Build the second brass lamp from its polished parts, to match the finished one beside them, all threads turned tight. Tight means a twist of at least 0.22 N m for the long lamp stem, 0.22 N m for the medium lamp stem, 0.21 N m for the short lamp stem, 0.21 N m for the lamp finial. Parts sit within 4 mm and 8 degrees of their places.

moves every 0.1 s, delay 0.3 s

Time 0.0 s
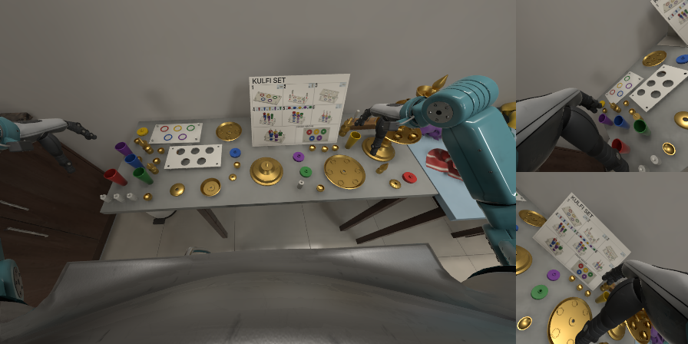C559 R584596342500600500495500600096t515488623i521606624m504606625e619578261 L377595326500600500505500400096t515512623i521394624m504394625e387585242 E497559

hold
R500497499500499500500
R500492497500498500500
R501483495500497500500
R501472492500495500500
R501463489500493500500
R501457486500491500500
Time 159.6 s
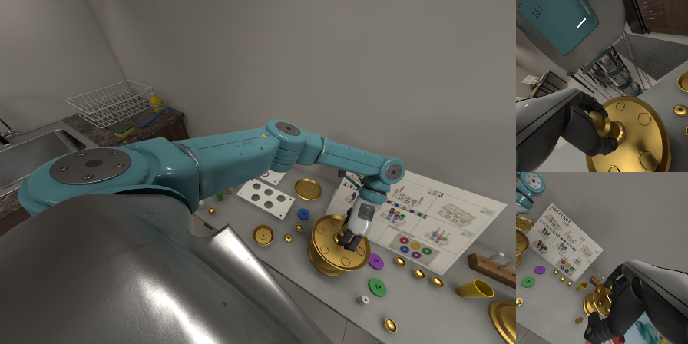C547 R631569230500600500559500581034t515513610i515581611m506543575e604540141 L568627305500600502520498598039t515480625i524426626m507426625e510559331 E548547

L500500499499453499500e469486520
L501500500499458499500e486466515
L501500500499464499500e498461509
L499500500499471500500
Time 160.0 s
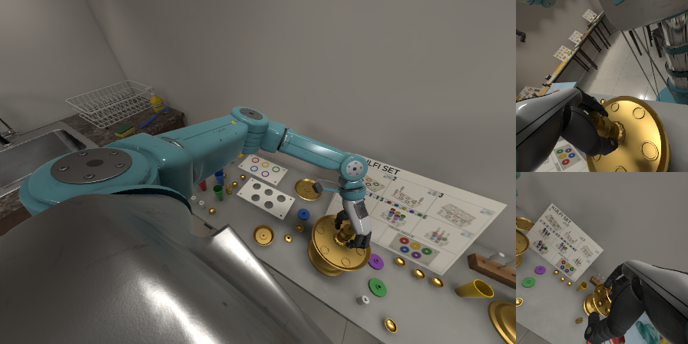C547 R631569230500600500559500581034t515513610i515581611m506543575e604540141 L568627305499600501438499579039t515480625i524426626m507426625e492556343 E548547

L499500499499475500500
L499500499499476500500
L499500499499475500500
L500500500500468500500
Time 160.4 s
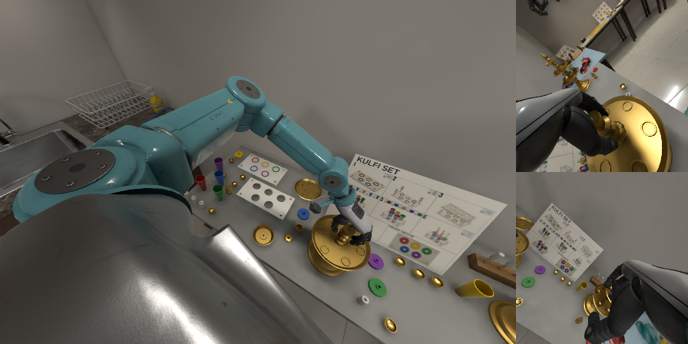C547 R631569230500600500559500581034t515513610i515581611m506543575e604540141 L568627305500600501413499550039t515480625i524426626m507426625e492543345 E548547

L501500501501459500500
L502499502501452500500
L502499501500447499500e515530486
L501500500501444499500
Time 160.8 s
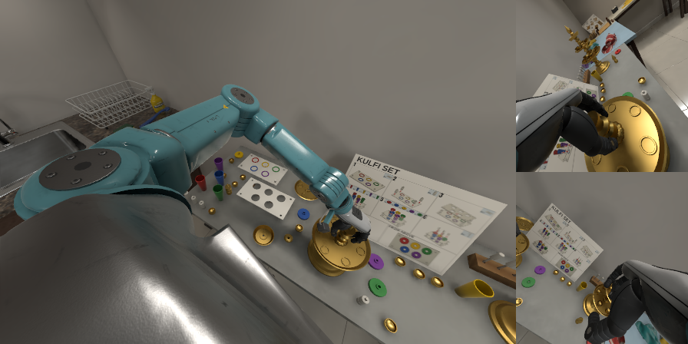C547 R631569230500600500559500581034t515513610i515581611m506543575e604540141 L568627305499600500400499496039t515480625i524426626m507426625e488553345 E548547

L501500500501443500500e534526473
L500500500501446500500
L499500499501453500500
L499501499501466501500e521512477
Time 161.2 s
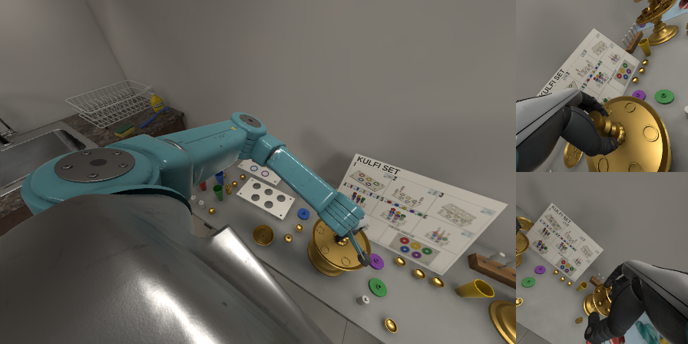C547 R631569230500600500559500581034t515513610i515581611m506543575e604540141 L569626305500600499435500424039t515480625i524426626m507426625e497565337 E548547

L499501499500484501500
L500500499500496501500
hold
L500500500
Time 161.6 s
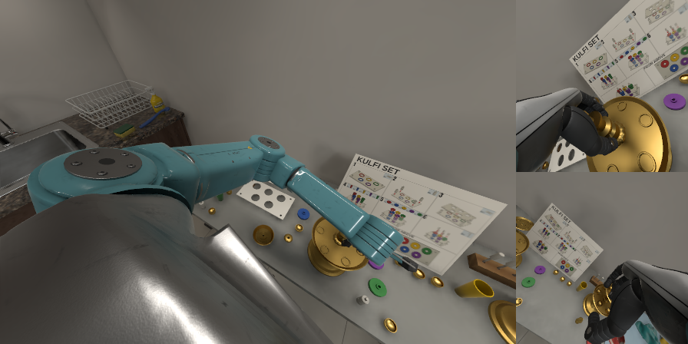C547 R631569230500600500559500581034t515513610i515581611m506543575e604540141 L568627305501600500469500405039t515480625i524426626m507426625e505571329 E548547

Lt500494500i500506500m500505500
hold
Lt500494500i500506500m500505500
Lt500495500i500506500m500505500
Lt500496500i500506500m500505500
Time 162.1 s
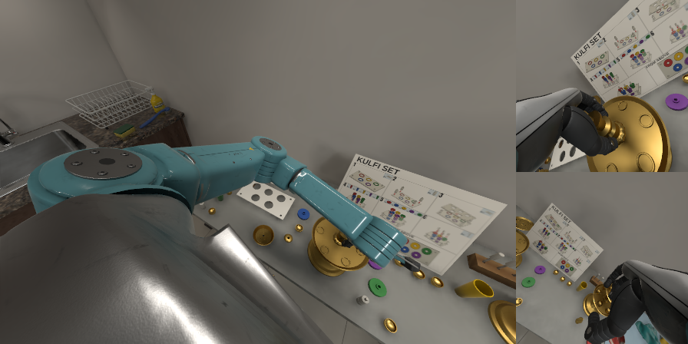C547 R631570230500600500559500581034t515513610i515581611m506543575e604540141 L568627305500600500470500405034t515478625i524429626m507429625e505571328 E548547

Lt499500500i500506500m500505500
Lt500501500i500501500m500502500
Lt500493498i499504498m500502499
Lt501486497i499506498m500504498
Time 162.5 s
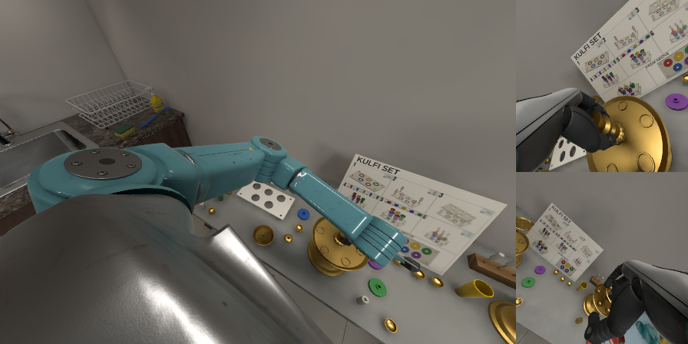C547 R631569230500600500559500581034t515513610i515581611m506543575e604540141 L568627305500600500470500405024t515474625i524436626m507435626e506571328 E548547

Lt502482495i499509497m500507497
hold
L500500500500501500500m499508497
L500500500500507500500t501487496i498507498m499507497
L500500500500517500500t501490498i498505499m499506498
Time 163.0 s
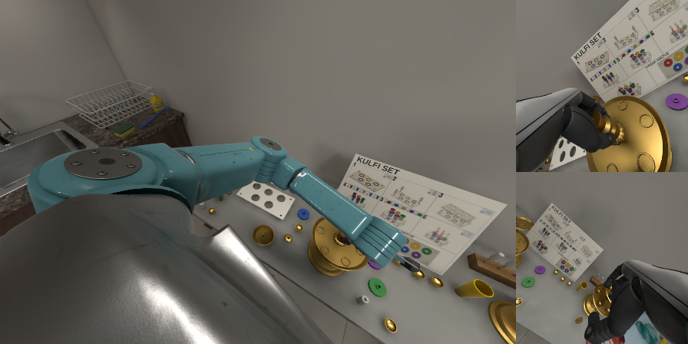C547 R631569230500600500559500581034t515513610i515581611m506543575e604540141 L568627305500600500469500405020t515471624i525437625m507435625e506571328 E548547

L500500501499529500500
L501500501499542500500e475481526
L500500500499550500500t500488497i499506498
L500500500499553501500t500486496i499507498
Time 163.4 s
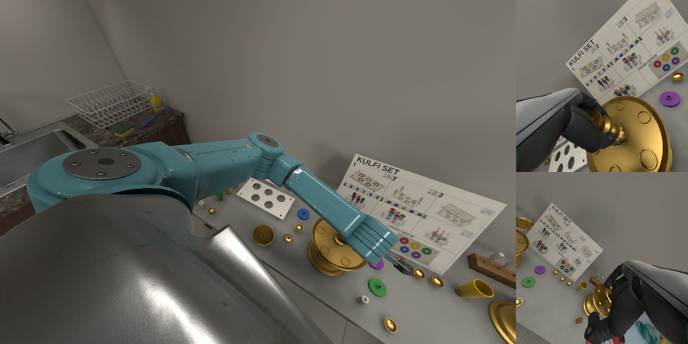C547 R631569230500600500559500581034t515513610i515581611m506543575e604540141 L568627305500600500441500420020t516472624i523437625m506436625e501569333 E548547

L500500500500553501500t500485496m501507497e475473521
L499501499499553500500t500484495i499508498
L500501499499548500500
L500500499499536500500m500508497e505470504
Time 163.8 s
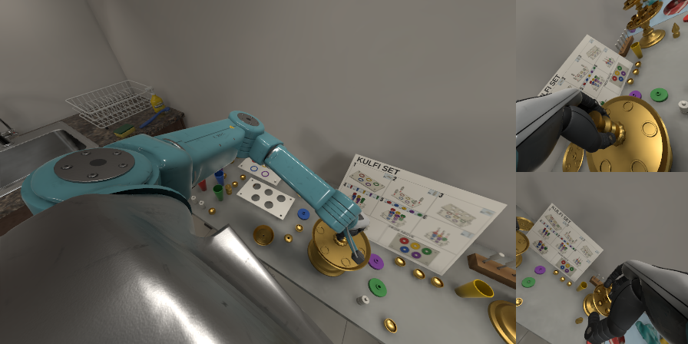C547 R631569230500600500559500581034t515513610i515581611m506543575e604540141 L568627305499600501403500475020t516472624i523437625m506436625e490559343 E548547

L500500499499527501500
L500500499500524501500
L500500499500523501500
L500500500501522501500e508494497
